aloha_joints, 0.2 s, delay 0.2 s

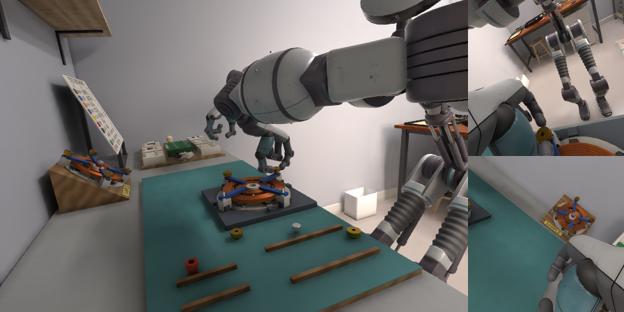R joints 147 84 -112 124 73 -59 37, 640 -386 121, 0 1 -100, 99 16 0, 17, tips 24 32 133, 26 85 135, 9 55 92. L joints 125 26 -96 98 128 -85 -90, 583 -39 67, 0 2 -100, 94 35 1, 15, tips 24 -33 133, 27 -82 136, 9 -55 79. Torso joints 360. Base. Camera 923 626 313, -30 -92 -25, -94 33 -9
[2.179, 0.446, -1.676, 1.716, 2.237, -1.478, -1.567, 0.13, 0.024, -0.033, 0.133, 0.027, -0.082, 0.136, 0.009, -0.055, 0.079, 2.571, 1.462, -1.963, 2.168, 1.273, -1.032, 0.638, 0.15, 0.024, 0.032, 0.133, 0.026, 0.085, 0.135, 0.009, 0.055, 0.092, 0.360, 0.000, 0.000, 0.000]

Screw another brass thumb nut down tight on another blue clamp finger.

[2.256, 0.644, -1.765, 1.943, 2.076, -0.937, -0.808, 0.11, 0.024, -0.034, 0.133, 0.026, -0.081, 0.136, 0.009, -0.054, 0.091, 2.571, 1.462, -1.963, 2.167, 1.274, -1.032, 0.637, 0.15, 0.023, 0.031, 0.133, 0.025, 0.085, 0.135, 0.009, 0.055, 0.092, 0.360, 0.000, 0.000, 0.000]
